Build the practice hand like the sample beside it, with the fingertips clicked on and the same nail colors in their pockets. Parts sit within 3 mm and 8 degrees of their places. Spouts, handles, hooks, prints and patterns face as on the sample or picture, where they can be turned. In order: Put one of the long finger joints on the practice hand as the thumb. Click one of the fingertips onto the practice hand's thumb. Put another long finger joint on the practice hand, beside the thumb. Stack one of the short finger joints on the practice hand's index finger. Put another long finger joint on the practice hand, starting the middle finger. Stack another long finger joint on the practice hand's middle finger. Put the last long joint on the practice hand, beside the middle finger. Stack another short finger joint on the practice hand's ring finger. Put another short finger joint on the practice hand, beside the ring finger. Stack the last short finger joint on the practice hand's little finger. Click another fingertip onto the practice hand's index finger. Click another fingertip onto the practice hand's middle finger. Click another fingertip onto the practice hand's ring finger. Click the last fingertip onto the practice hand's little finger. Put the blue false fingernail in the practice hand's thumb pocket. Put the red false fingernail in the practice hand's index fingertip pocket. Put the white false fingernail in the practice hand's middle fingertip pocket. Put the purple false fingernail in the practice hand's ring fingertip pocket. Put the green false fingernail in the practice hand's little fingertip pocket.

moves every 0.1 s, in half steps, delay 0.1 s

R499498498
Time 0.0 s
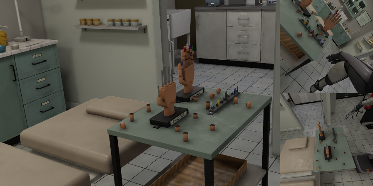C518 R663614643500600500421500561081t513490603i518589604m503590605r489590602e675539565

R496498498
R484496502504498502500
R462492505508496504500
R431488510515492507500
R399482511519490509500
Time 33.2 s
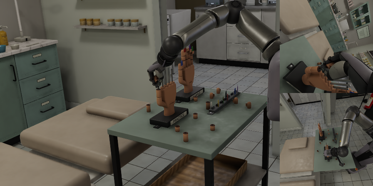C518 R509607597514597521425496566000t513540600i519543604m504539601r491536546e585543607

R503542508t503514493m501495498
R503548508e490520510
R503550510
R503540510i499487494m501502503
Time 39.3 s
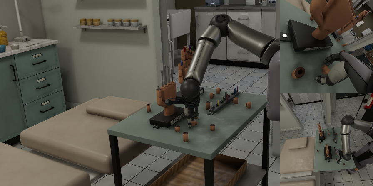C518 R538647589500600500521500598040t513513604i520566606m505566605r491534555e574555605

R500430497e532466507
R500448497
R499472498
hold
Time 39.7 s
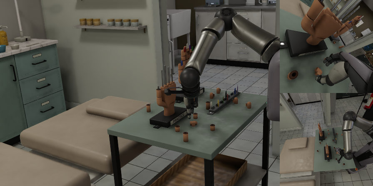C518 R538635589500600500521500598040t513513604i520566606m505566605r491534555e579549606

R499496498
hold
R502494499500498500500i500499500
R504478502499486498500t500507499i500496499m500496499
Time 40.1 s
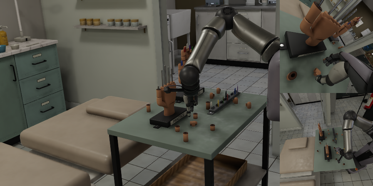C518 R538634589500600500521500598040t513513604i520566606m505566605r491534555e579549606

R506456508499468498500t500502500i500497500m500498500
R515432524499440496500t500509499i500495499m500495499r500500499e580468536
R522420541500416493500t500499500i500500501m500500501r500500501e619474555
R530426555501400492500i500501500e650494572
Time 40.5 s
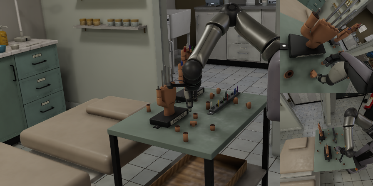C518 R538628590501600500504500600033t513517604i520562605m505563605r491534555e585545609

R536440563503392490500m500501500r500500501e669526578
R538456566506390491500e679566578
R538468566507390493500e680610568
R536478560508398494500e663652555
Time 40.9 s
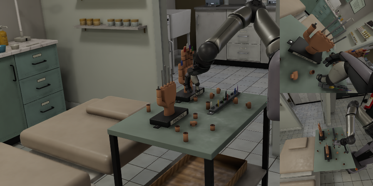C518 R544617601505600503446500584034t513516604i520563605m505563605r491534556e613547622

R530484552508404494500e632696540
R528488549509404496500e597722514
R531492557509402496500e581704489
R536494563509396499500e565652470
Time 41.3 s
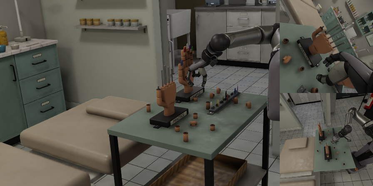C518 R550613612504599511408500540034t513516604i520563605m505563605r491534556e638577630

R541496571510394500500e555590467
R543496577511392502500
R545498583512390503500
R547502589512390506500e509500496
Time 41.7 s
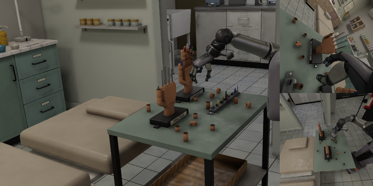C518 R555613622498599515401500487034t513516604i520563605m505563605r491534556e648598625

R553508597510392507500
R557512607507406507500
R559518613505436506500
R560522617502466503500
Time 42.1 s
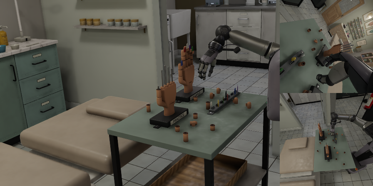C518 R565614641483597515433500426034t513516604i520563605m505563605r491534556e648597625

R563530618
R561538616
R560546614
R556556608
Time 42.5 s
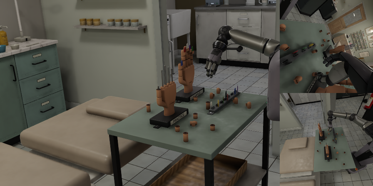C518 R575619661479597512445498416034t513516604i520563605m505563605r491534556e646593627

R551570599
R543582580
R529590553
R514586527
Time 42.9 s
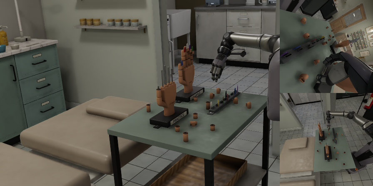C518 R584631678479597511445498416034t513516604i520563605m505563605r491534556e638583630

R504572509
R501550502503500500500
R499526498
hold
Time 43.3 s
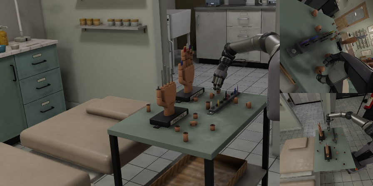C518 R586644682480597513445499416034t513516604i520563605m505563605r491534556e630581631

hold
hold
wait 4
R499498496
hold
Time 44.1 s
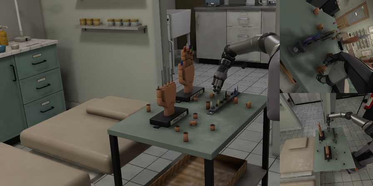C518 R586645682480597513445500416034t513516604i520563605m505563605r491534556e630582631

hold
hold
R500500497500498500500t500504500i500495500m500496500
R502502499500496500500
Rm500496500
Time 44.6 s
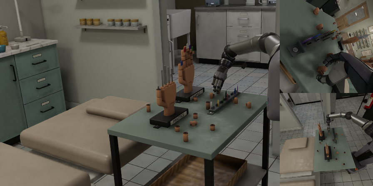C518 R586645682479597513445500416033t513516604i520562605m505562605r491534556e630582631

R500500497500496500500t500503500i500495500m500496500
R500498497t500503500m500496500
Ri500496500m500496500
Rt500503500i500495500m500496500
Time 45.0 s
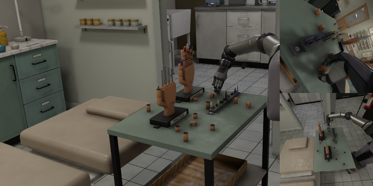C518 R586646682479597512447500415023t513521604i520556605m505557605r491534556e628582632

Rt499503500m500496500
Ri500495500m500496500
R500494497t500499500i500499500m500499500
R500478497t501506499i500497499m500498499r500500499
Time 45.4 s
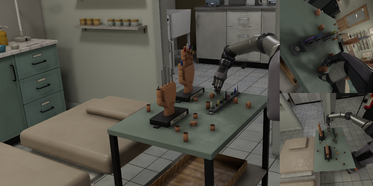C518 R586646682479597512447500415018t512522604i520552606m505553605r491534556e628582632

R500454497t502513497i499495498m500495498r500500497
R499420496t502518495i499493497m500493497
R499392496
R499374496t501516495i498491498m499492497r500500498
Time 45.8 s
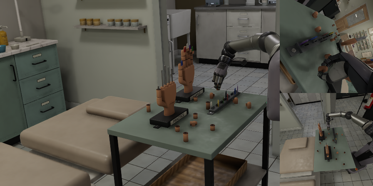C518 R586639682479597512447500415016t513524604i520551605m505552605r491534554e630580631

R499368496r500500498
R500366497i498491497r500500498
R499364496500502500500r500500498
R491366487500510500500
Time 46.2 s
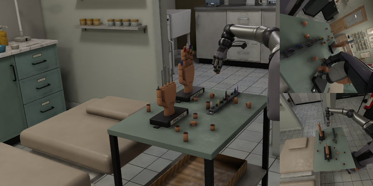C518 R586621682479597513447500415015t513524604i520551606m505552605r491534552e633576630

R479372471500518500500t501516495i499492497r500500498
R459388450499528498500e533502494
R445402434499534498500e535526497
R430418420500542500500r500501498e532544499
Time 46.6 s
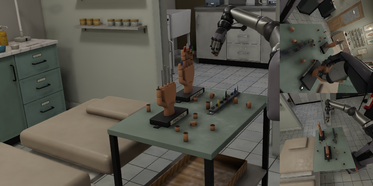C518 R583596679480597514440500420015t513524604i520551605m504552605r491534549e635570629

R422430413500548500500e523542501
R418442406500552500500
R415452403500556500500
R412460401498558501500r500501499
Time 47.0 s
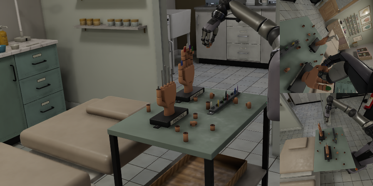C518 R572584667485597519423500436015t513524604i520551605m504552605r491535548e639577629

R410468399498560501500
R408474399498562501500e480472502
R406480397498562501500e470462502
R406486397500562503500
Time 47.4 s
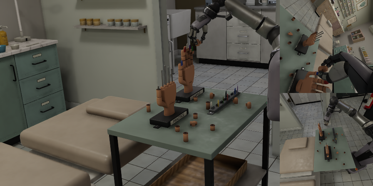C518 R556577649494597523405501470015t513524604i520551605m504552605r491536547e638575629

R406490397500562503500
R408496399498564501500
R408502399498564501500
R408510399500562500500
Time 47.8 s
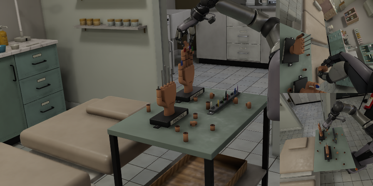C518 R540575631502597524400500507015t513524604i520551605m504552605r491536546e629564629

R409518401501558502500
R410526402501556502500
R412538405500552503500
R419554411500548503500
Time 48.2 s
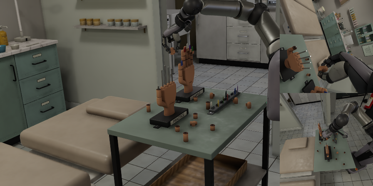C518 R525578614511597523409500541015t513524604i520551605m504552605r491536546e611547621

R427570419498544501500
R446582438500538500500e406500452
R462586458500530500500t500516495
R481578477501518502500
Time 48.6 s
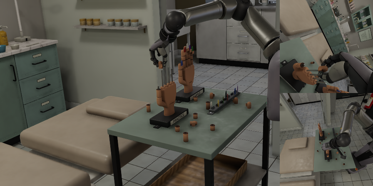C518 R512589600516597518423500564015t513524604i520551605m504552605r491536546e592542610

R492560489500510503500
R498536494
hold
R500504497500500500500
